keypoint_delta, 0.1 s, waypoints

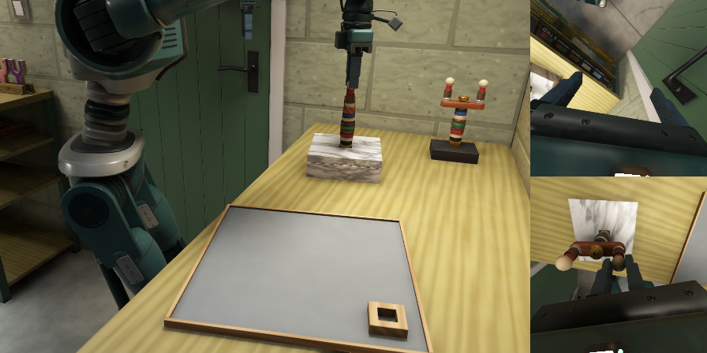R 207 200 1026, 0 100 0, 7 0 -100, 22. L -55 131 1394, 0 100 0, -12 0 99, 110. Base. Camera 436, 0 40 92, 100 -1 0

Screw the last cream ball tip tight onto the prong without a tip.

R501500500510499476488499523 L500500501 B500500501
